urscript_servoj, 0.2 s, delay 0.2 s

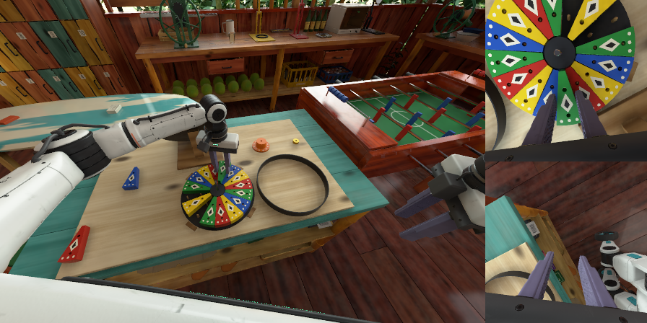R joints 99 84 -94 129 -86 93 150, 329 -349 183, 0 0 -100, -96 27 0, 45. L joints 71 25 -78 78 73 -90 49, 527 135 65, 0 0 -100, 4 100 0, 34. Torso joints 392. Base. Head 7 49. Camera 148 9 558, 65 8 -75, 12 -99 0
servoj([1.7264, 1.4627, -1.6398, 2.2449, -1.5025, 1.6241, 2.6228]) # right
rq_move(166) # right
servoj([1.2475, 0.4444, -1.3617, 1.3670, 1.2760, -1.5754, 0.8532]) # left
rq_move(187) # left
set_torso([0.392])
set_base([0.000, 0.000, 0.0000])
set_head([0.1201, 0.8514])

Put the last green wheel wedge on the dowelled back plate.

servoj([1.2286, 0.4398, -1.3673, 1.3532, 1.2614, -1.5553, 0.8553]) # left
rq_move(166) # left
set_base([0.000, 0.000, -0.0001])
